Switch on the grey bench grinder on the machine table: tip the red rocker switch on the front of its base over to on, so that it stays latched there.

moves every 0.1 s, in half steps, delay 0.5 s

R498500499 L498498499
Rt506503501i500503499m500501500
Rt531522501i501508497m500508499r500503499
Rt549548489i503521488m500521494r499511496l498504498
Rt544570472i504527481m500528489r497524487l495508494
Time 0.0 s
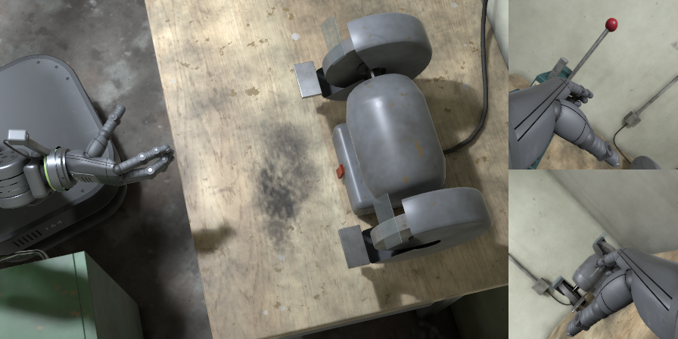C571 R452741350569496573572488432081t513490603i518589604m503590605r489590602l476588586e335768346 L444694503568511428427504432081t513510603i518411604m503411605r489410602l476412586e346742540

Rt511576460i504524481m500526486r496526483l492513488
Rt490555468i502514486m500519486l492512488
Rt483530482i501503497m500508493r499507493l495507493
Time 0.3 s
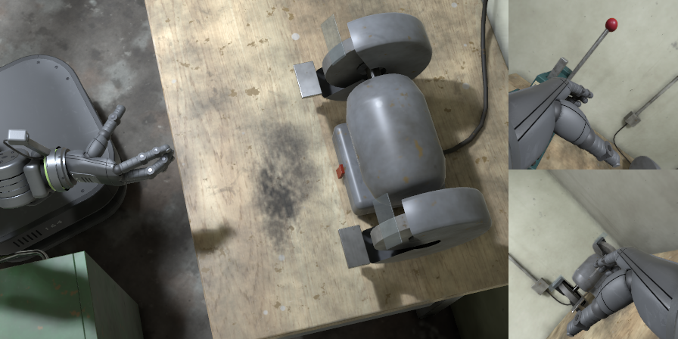C571 R452741350569497573572488432081t516491604i518590604m503590605r489590602l476588586e335768346 L444694503568511428427504432081t513510603i518411604m503411605r489410602l476412586e346742540

Ri499497503m500501499
Rt495496503i494478517m500477514r500491507l499499501
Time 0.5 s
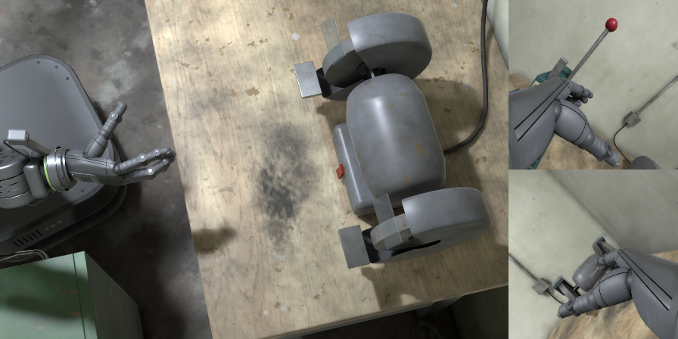C571 R452741350569497573572488432072t552518601i519602598m503603603r489597600l476589585e335768346 L444694503568511428427503432081t513510603i518411604m503411605r489410602l476412586e346742540

Rt493483510i492450524m500438513r502457517l501481510
Rt485470510i494433517m501417483r504424498l508448505
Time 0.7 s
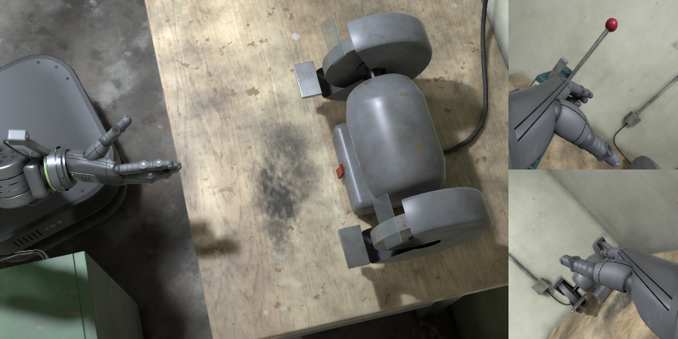C571 R452741350569497573572488432034t560574570i522619584m503623591r486617587l470598578e335767346 L444694503568511428427503432081t513510603i518411604m503411605r489410602l476412586e346742540

Rt475462501i497446507m502436464r506427466l513437481
Rt476469495m502470465r505456458l511454466
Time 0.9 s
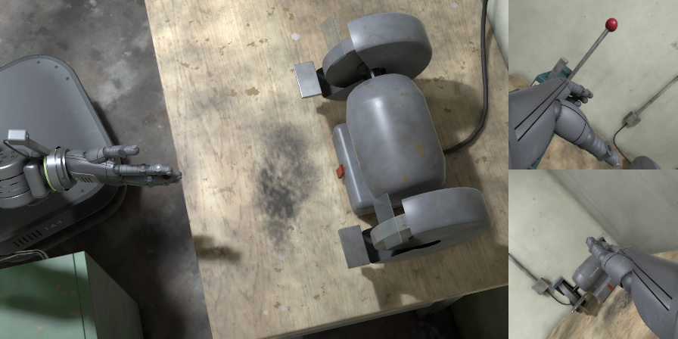C571 R452741350569497573572488432027t552583565i522619584m503626589r486618585l468599576e335767346 L444694503568511428427503432081t513510603i518411604m503411605r489410602l476412586e346742540

Rt483479494i501486497m501494484l507482468
Rt491490496i501492498m500498494l503498485
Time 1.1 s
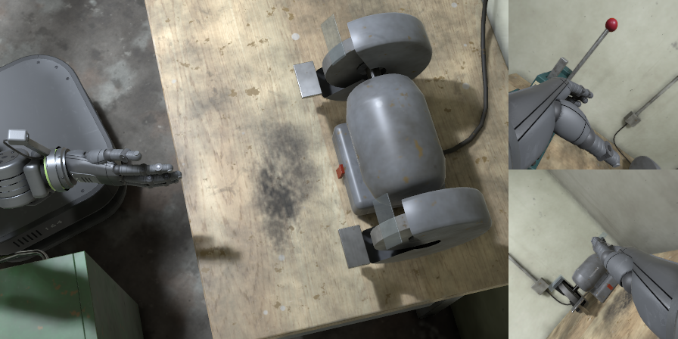C571 R452741350569497573572488432016t549583567i519608594m503614598r486614589l468598577e335768346 L444694503568511428427503432081t513510603i518411604m503411605r489410602l476412586e346742540

Rm500499495r500500495l501500494
R510502497496502500500t498498499
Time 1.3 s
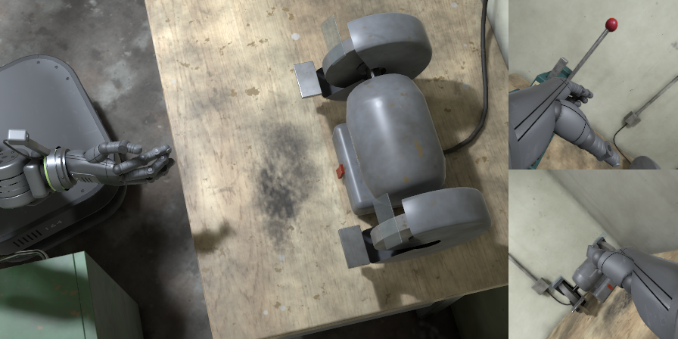C571 R452741350569497573572488432000t536559574i514555608m504543583r489545587l474550583e335768346 L444694503568511428427503432081t513510603i518411604m503411605r489410602l476412586e346742540

R526506495487504501500
R547514490477506504500
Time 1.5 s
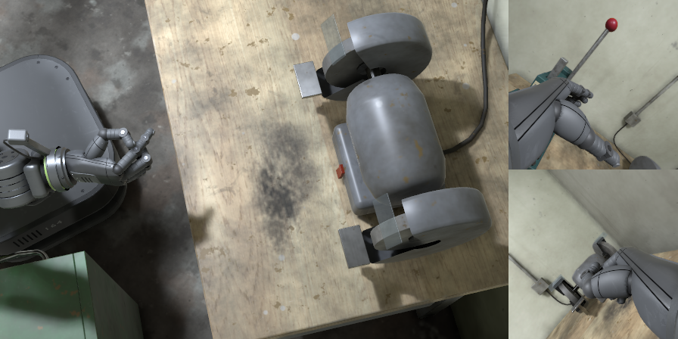C571 R452741350569497573572488432000t522542570i514546606m505537568r492533561l481533556e335768346 L444694503568511428427503432081t513510603i518411604m503411605r489410602l476412586e346742540

R565522487467510507500
R579526485461514506500
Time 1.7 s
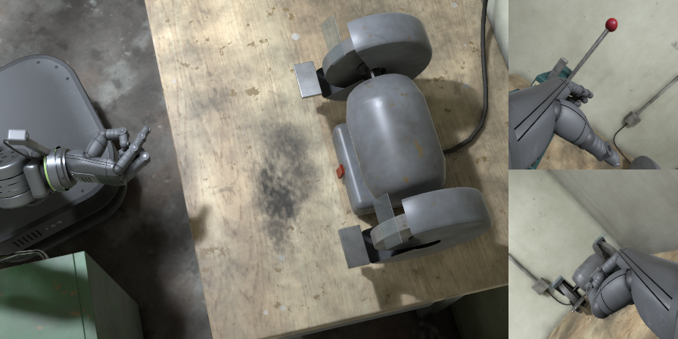C571 R452741350569497573572488432000t519538568i515541605m505537565r492533558l481532551e335767346 L444694503568511428427503432081t513510603i518411604m503411605r489410602l476412586e346742540

R584528483458516508500
R586528484456516509500
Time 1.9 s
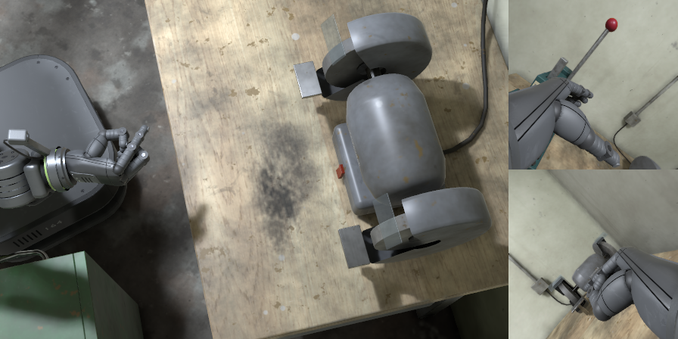C571 R454741350569498572571486431000t518538568i515541605m505536563r492533556l481533550e336767344 L444694503568511428427503432081t513510603i518411604m503411605r489410602l476412586e346742540

R587530486456516509500
R587532486456516509500
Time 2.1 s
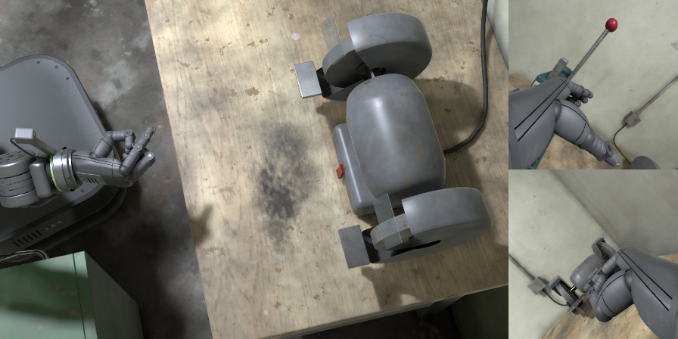C571 R457742349570503571571483431000t518537568i515540605m505536563r492533556l482533550e341768341 L444694503568511428427504432081t513510603i518411604m503411605r489410602l476412586e346742540

R586534488456516509500
R585534490456516509500
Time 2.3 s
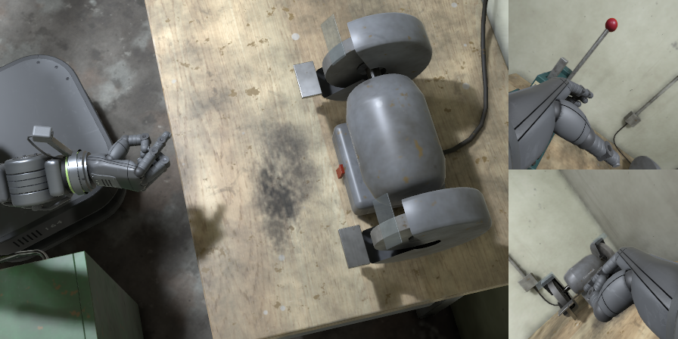C571 R465746348573514567568475431000t518537568i515540605m505536563r492533556l482533550e348773341 L444694503568511428427503432081t513510603i518411604m503411605r489410602l476412586e346742540

R585536492456516509500
R583540496456514509500
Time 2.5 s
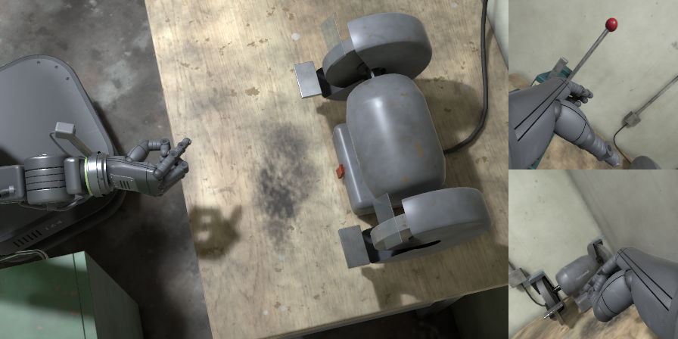C571 R471748347575521563567470432000t518537568i515540605m505536563r492533556l482533550e356777341 L444694503568511428427503432081t513510603i518411604m503411605r489410602l476412586e346742540

R582544498456514509500
R575542501458514508500
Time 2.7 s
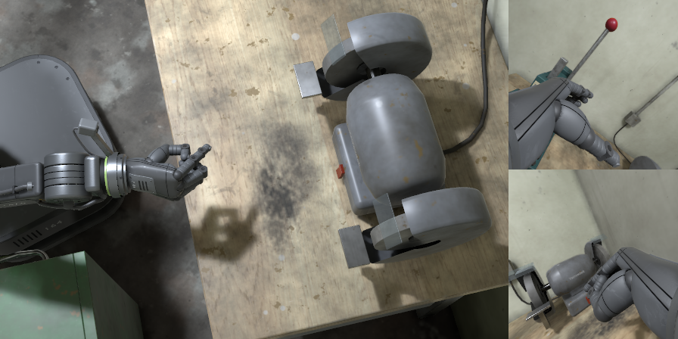C571 R478751345576530557564464433000t518537568i515540605m505536563r492533556l482533550e364779342 L444694503568511428427503432081t513510603i518411604m503411605r489410602l476412586e346742540

R562540505463512507500
R543530506474508505500
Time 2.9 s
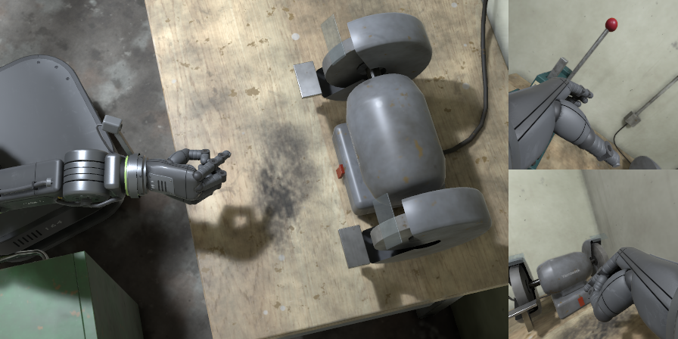C571 R485754344578538550563457435000t518537568i515540605m505536563r492533556l482533550e371781343 L444694503568511428427503432081t513510603i518411604m503411605r489410602l476412586e346742540

R524518505
R509508504493502502500
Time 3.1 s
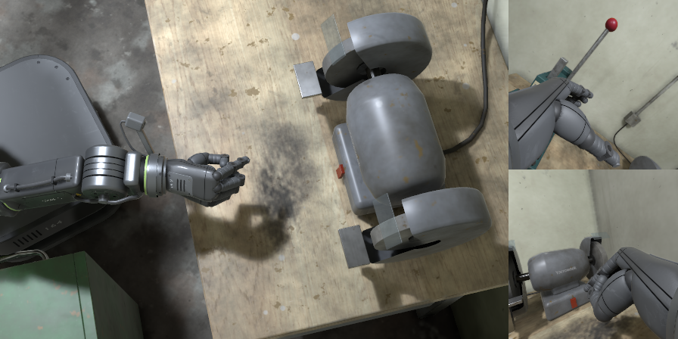C571 R492757343579546541561451438000t518537568i515540605m505536563r492533556l482533550e377783344 L444694503568511428427503432081t513510603i518411604m503411605r489410602l476412586e346742540

hold
hold
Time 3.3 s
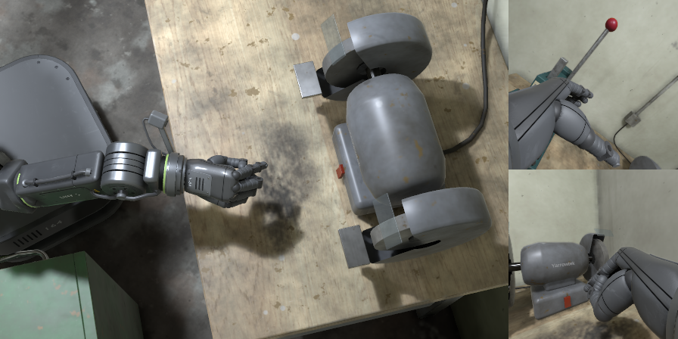C571 R498761343579552533560445442000t518537568i515540605m505536563r492533556l482533550e382784347 L444694503568511428427503432081t513510603i518411604m503411605r489410602l476412586e346742540

R498498499
hold
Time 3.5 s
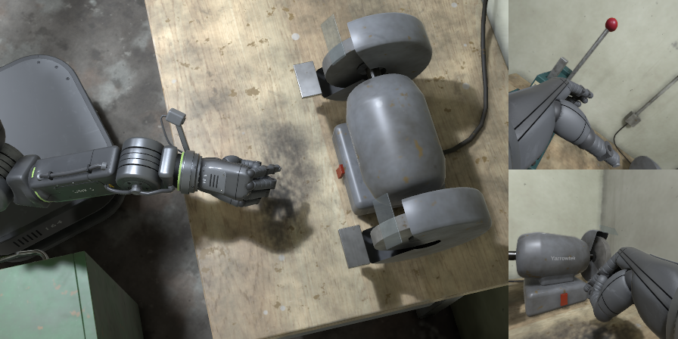C571 R502764344579555527560442444000t518537568i515540605m505536563r492533556l482533550e385784348 L444694503568511428427503432081t513510603i518411604m503411605r489410602l476412586e346742540

hold
hold
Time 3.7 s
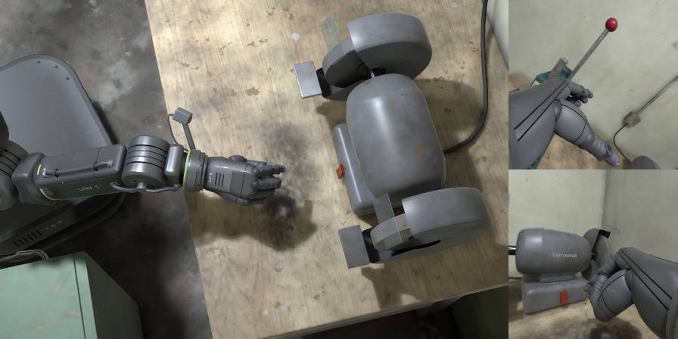C571 R502764344579556526560441445000t518537568i515540605m505536563r492533556l482533550e385784349 L444694503568511428427504432081t513510603i518411604m503411605r489410602l476412586e346742540

R496496499
hold
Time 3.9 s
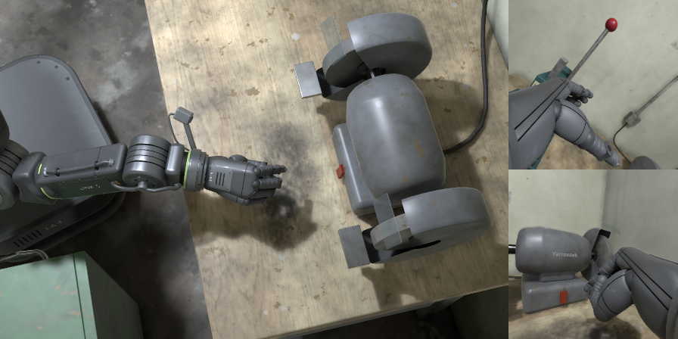C571 R502764344579556526560441445000t518537568i515540605m505536563r492533556l482533550e385784349 L444694503568511428427503432081t513510603i518411604m503411605r489410602l476412586e346742540

hold
R496498499
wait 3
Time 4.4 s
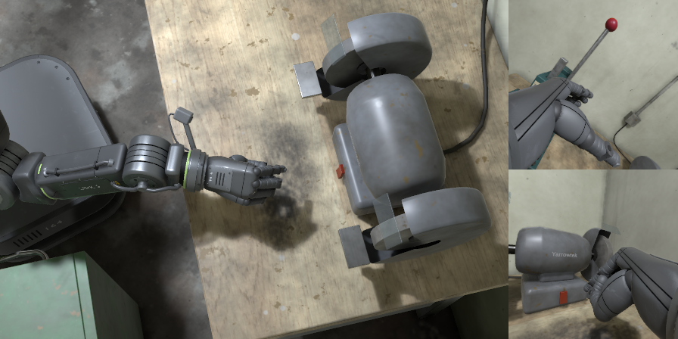C571 R502764344579556526560441445000t518537568i515540605m505536563r492533556l482533550e385784348 L444694503568511428427503432081t513510603i518411604m503411605r489410602l476412586e346742540

R512516502499500504500
R528534505497502507500
R548554508498502512500
R564566512497500514500 L498500499
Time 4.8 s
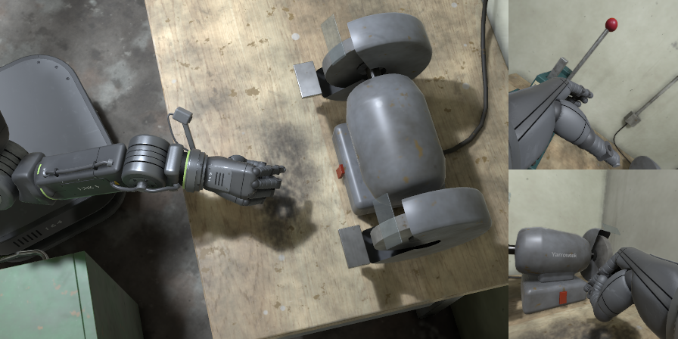C571 R502764344579556526560441445000t518537568i515540605m505536563r492533556l482533550e385784348 L444694503568511428427503432081t513510603i518411604m503411605r489410602l476412586e346742540

R570566512497500514500
R568560513495500513500
R560542512
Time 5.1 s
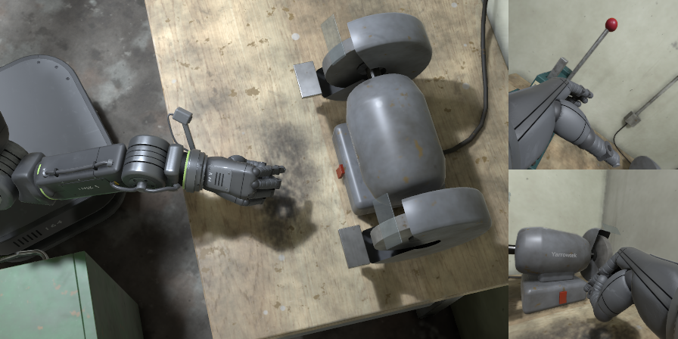C571 R504766344578557525560442445000t518537568i515540605m505536563r492533556l482533550e386784349 L444694503568511428427504432081t513510603i518411604m503411605r489410602l476412586e346742540

R550528511
R541514510
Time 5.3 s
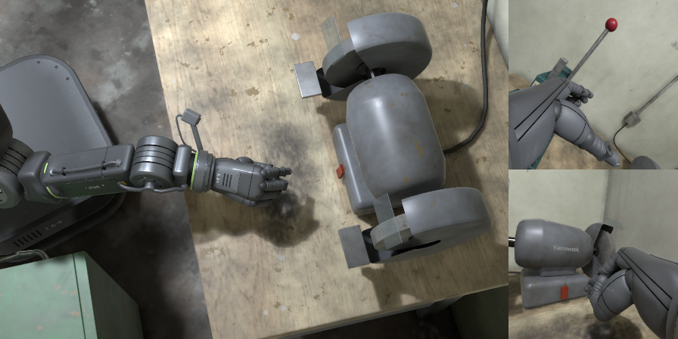C571 R507770344577559525562443445000t518537568i515540605m505536563r492533556l482533550e390785350 L444694503568511428427503432081t513510603i518411604m503411605r489410602l476412586e346742540

R536506507499500502500
R529500507
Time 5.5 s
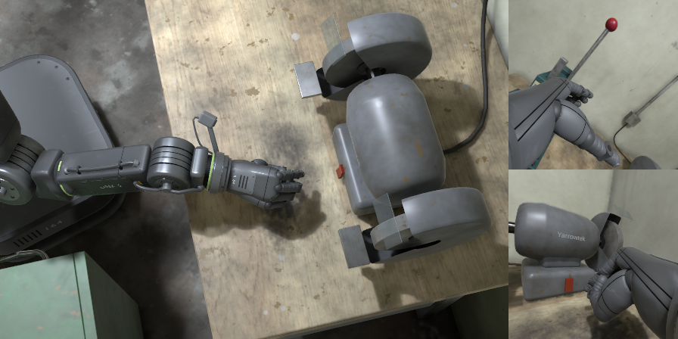C571 R513776345574563524564445446000t518537568i515540605m505536563r492533556l482533550e395784352 L444694503568511428427503432081t513510603i518411604m503411605r489410602l476412586e346742540

R526498506
R522498504
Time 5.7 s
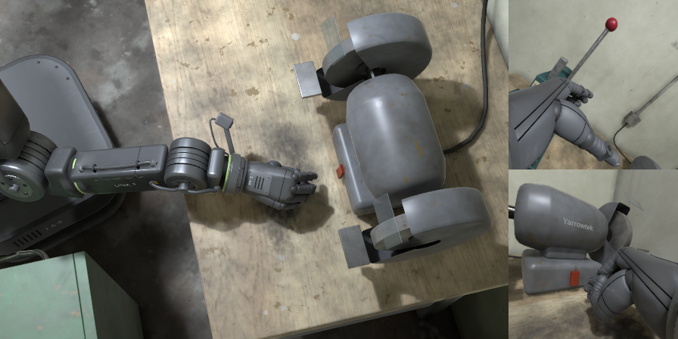C571 R518779346573565524565446447000t518537568i515540605m505536563r492533556l482533550e399784353 L444694502568511428427503432081t513510603i518411604m503411605r489410602l476412586e346742540

R519498505
R515498506i499504501
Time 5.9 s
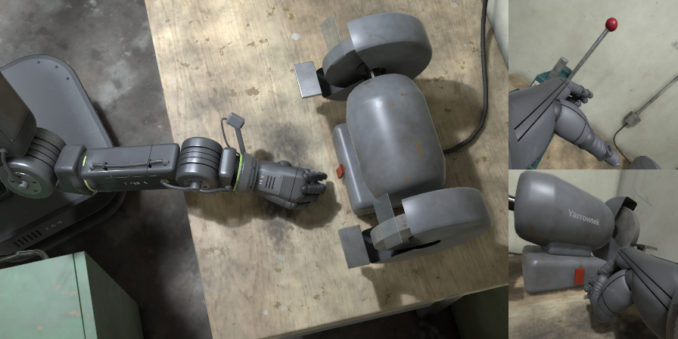C571 R521781347572565524566446447000t518537568i515540605m505536563r492533556l482533550e402783354 L444694502568511428427503432081t513510603i518411604m503411605r489410602l476412586e346742540

Ri499505502
Ri498507503
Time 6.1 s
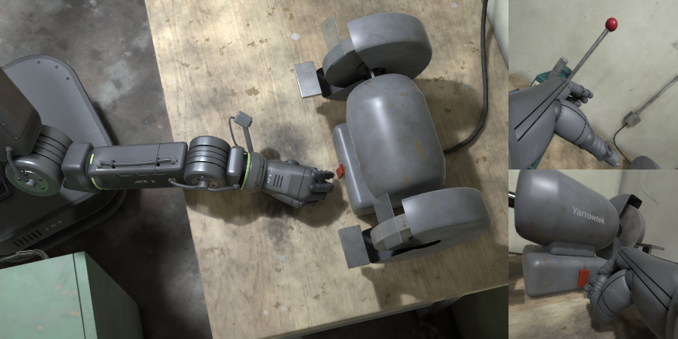C571 R524781347572565523566447447000t518537567i515538604m505536563r492533556l482533550e404782354 L444694502568511428427504432081t513510603i518411604m503411605r489410602l476412586e346742540

Ri498511504 L500500500
Ri498512505
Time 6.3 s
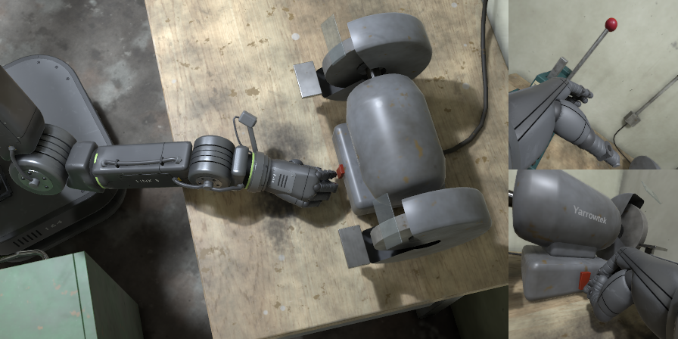C571 R525780347572566523566447447000t518537567i515536603m505536563r492533556l482533550e406782354 L444694502568511428427504432081t513510603i518411604m503411605r489410602l476412586e346742540

hold
Ri497514505
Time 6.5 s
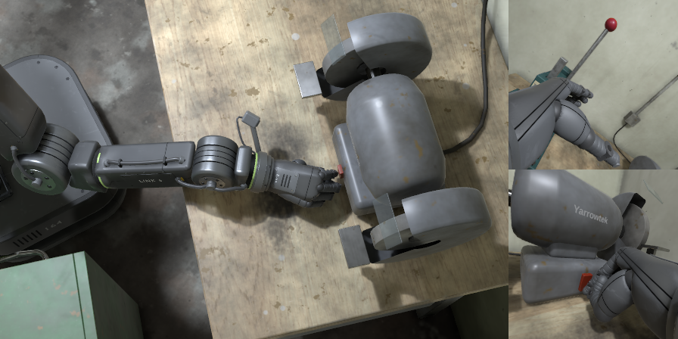C571 R526780347572566523566447447000t518537567i516533601m505536563r492533556l482533550e407782354 L444694502568511428427504432081t513510603i518411604m503411605r489410602l476412586e346742540

hold
Ri497516505 L499500502
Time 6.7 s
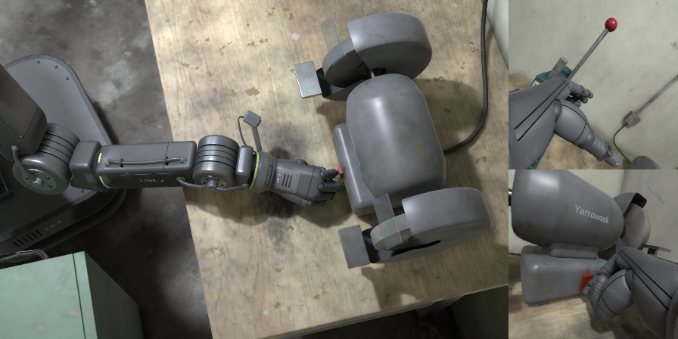C571 R526780347572566523566447447000t518537567i516532601m505536563r492533556l482533550e407782354 L444694502568511428427504432081t513510603i518411604m503411605r489410602l476412586e346742540

hold
Ri497518505
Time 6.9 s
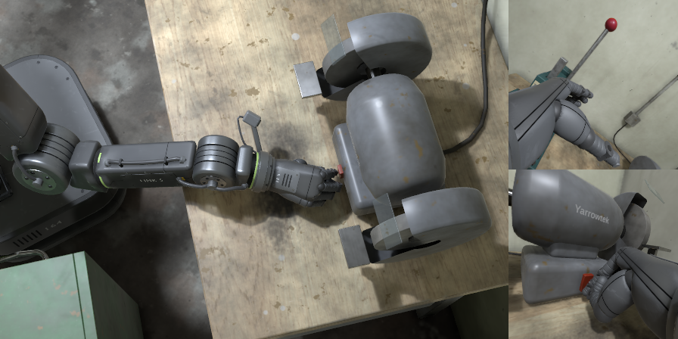C571 R526780347572566523566447447000t517536568i516533602m505536563r492533556l482533550e407782354 L444694502568511428427504432081t513510603i518411604m503411605r489410602l476412586e346742540

R507500505i496519505
Ri496520505
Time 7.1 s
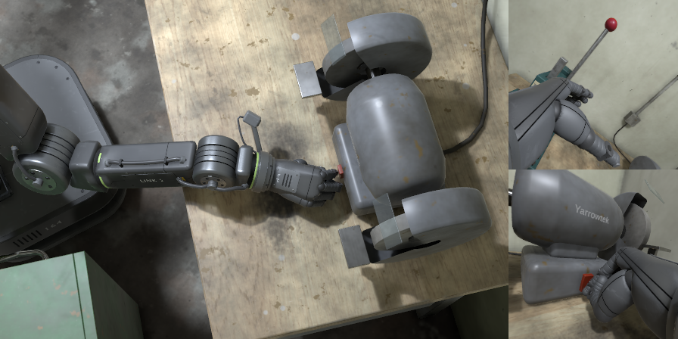C571 R526780347572566523566447447000t518537567i516533601m505536563r492533556l482533550e407782354 L444694502568511428427504432081t513510603i518411604m503411605r489410602l476412586e346742540

Ri496521505
Ri496522506
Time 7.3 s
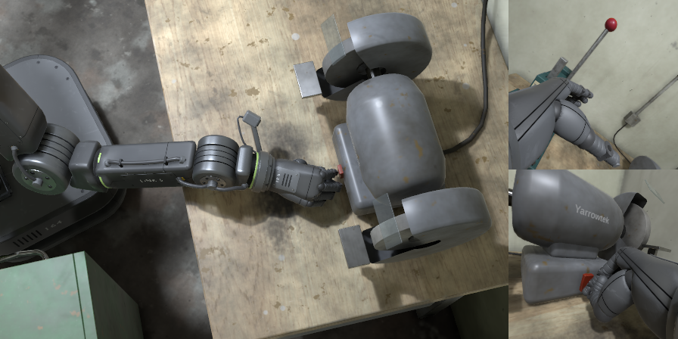C571 R526780347572566523566447447000t517536568i516533602m505536563r492533556l482533550e406782354 L444694502568511428427504432081t513510603i518411604m503411605r489410602l476412586e346742540

Ri496523506
R507498505i496524506
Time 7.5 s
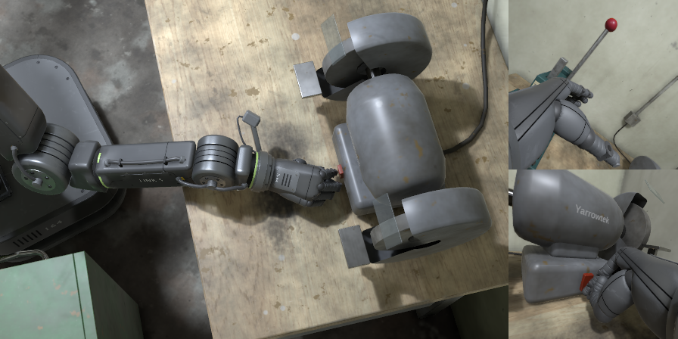C571 R526781347571566523566447447000t517536568i516533602m505536563r492533556l482533550e406782354 L444694502568511428427504432081t513510603i518411604m503411605r489410602l476412586e346742540

R491496501
R470494495501502496500i496525506
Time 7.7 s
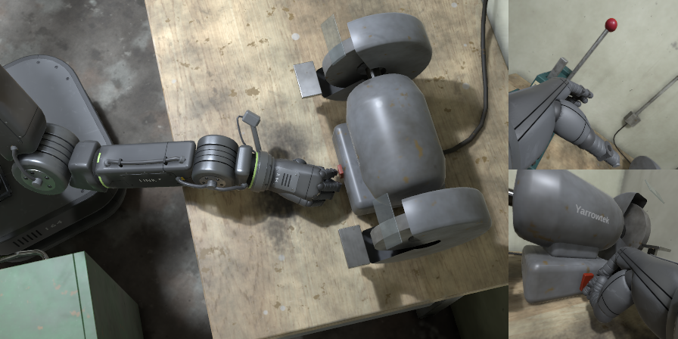C571 R526781348572566523566447447000t517536568i516534602m505536563r492533556l482533550e406782354 L444694502568511428427504432081t513510603i518411604m503411605r489410602l476412586e346742540

R439480487502502494500i496525505
R408466477504500491500i496522503
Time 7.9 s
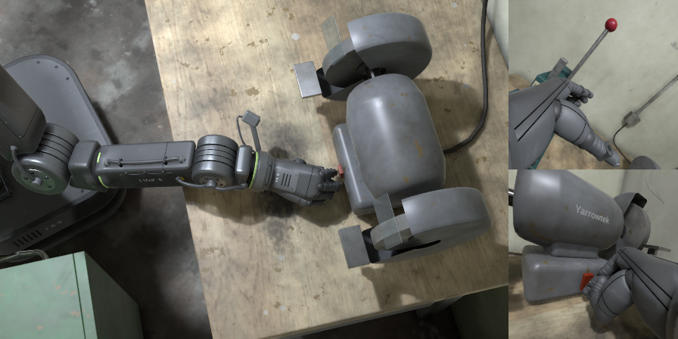C571 R526781348572566523566447447000t518537568i516534602m505536563r492533556l482533550e406782354 L444694502568511428427504432081t513510603i518411604m503411605r489410602l476412586e346742540

R389448472504500489500i498510500 L494498498
R382434472506500485500i501492499e396506464
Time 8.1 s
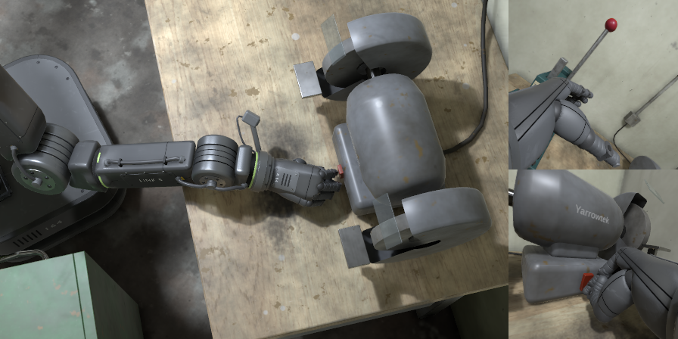C571 R525781348571566523566447447000t518537567i515536603m505536563r492533556l482533550e406782354 L444694502568511428427504432081t513510603i518411604m503411605r489410602l476412586e346742540

R395430477504500484500i502489498 L496498500
R415434482503500486500i502488498
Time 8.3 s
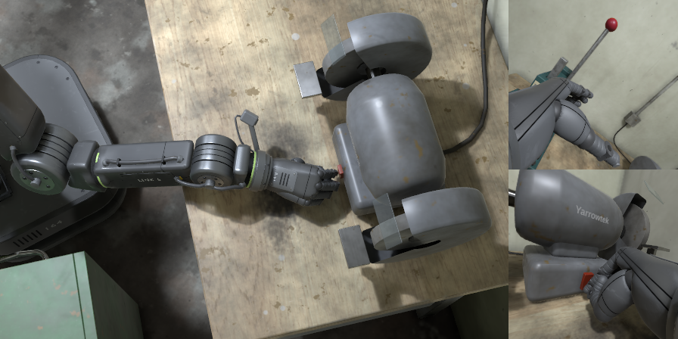C571 R523780348572565523566447447000t518537567i514545606m505536563r492533556l482533550e403783354 L445694503568511428427503432081t513510603i518411604m503411605r489410602l476412586e346742540

R442450488
R468470494502500494500i500496499
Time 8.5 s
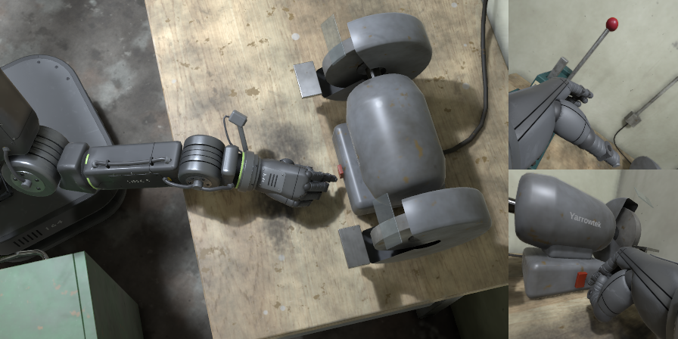C571 R517778346573564524564446446000t518537567i512557608m505536563r492533556l482533550e395784352 L445694503568511428427503432081t513510603i518411604m503411605r489410602l476412586e346742540

Ri501495499
hold
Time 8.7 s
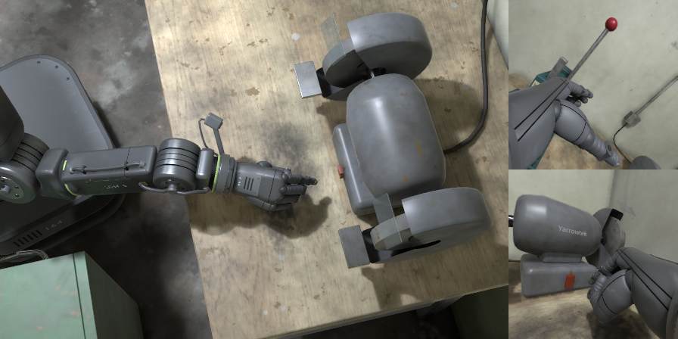C571 R507772344576560524562444445000t518537567i512553608m505536563r492533556l482533550e387785349 L444694502568511428427504432081t513510603i518411604m503411605r489410602l476412586e346742540

hold
hold
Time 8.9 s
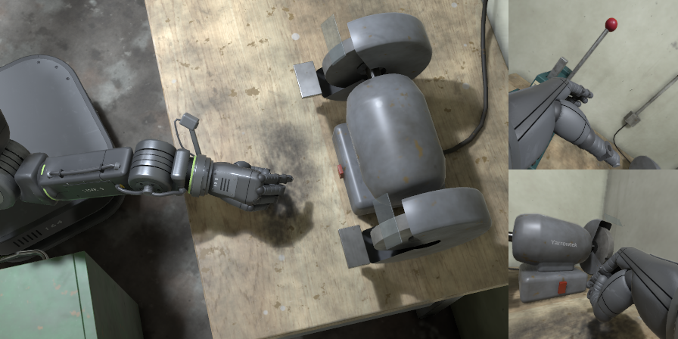C571 R501767342578557525560442445000t518537567i514546606m505536563r492533556l482533550e383784348 L444694503568511428427504432081t513510603i518411604m503411605r489410602l476412586e346742540

hold
hold
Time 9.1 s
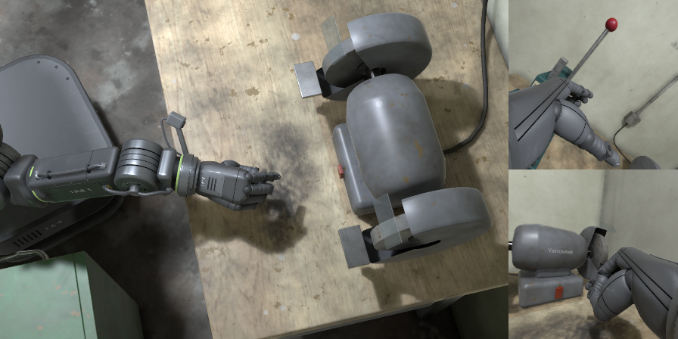C571 R499765342579556525559442445000t518537567i514543606m505536563r492533556l482533550e381784348 L444694503568511428427504432081t513510603i518411604m503411605r489410602l476412586e346742540

hold
hold
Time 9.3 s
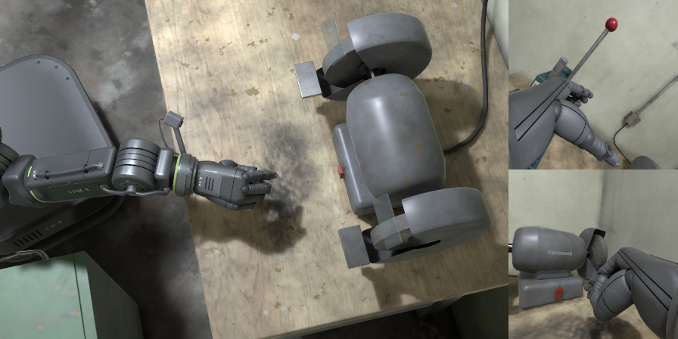C571 R498765342579556525559442444000t518537567i515540605m505536563r492533556l482533550e381784348 L444694503568511428427503432081t513510603i518411604m503411605r489410602l476412586e346742540

R498498499
hold
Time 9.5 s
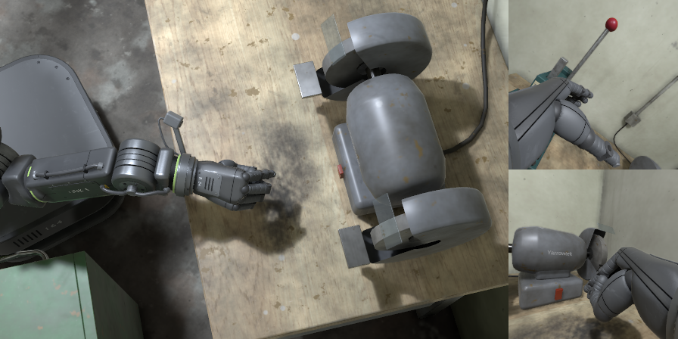C571 R498765342579556525559442444000t518537567i515539604m505536563r492533556l482533550e381784348 L444694503568511428427503432081t513510603i518411604m503411605r489410602l476412586e346742540

hold
hold
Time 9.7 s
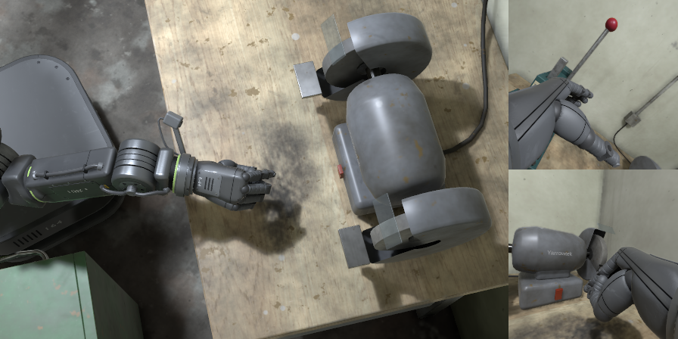C571 R498765342579556525559442444000t518537567i515539604m505536563r492533556l482533550e381784348 L444694503568511428427503432081t513510603i518411604m503411605r489410602l476412586e346742540

hold
hold
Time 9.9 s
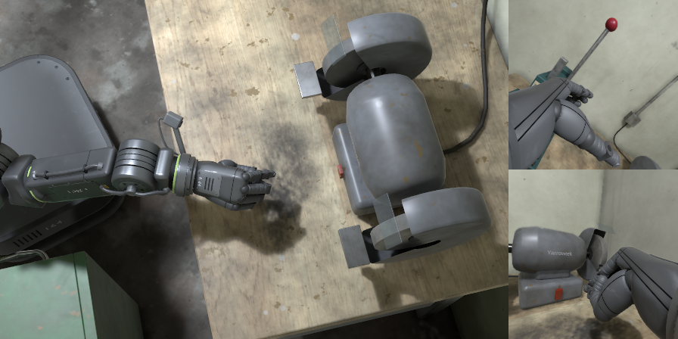C571 R498765342579556525559442444000t518537567i515539604m505536563r492533556l482533550e381784348 L444694503568511428427503432081t513510603i518411604m503411605r489410602l476412586e346742540

hold
hold
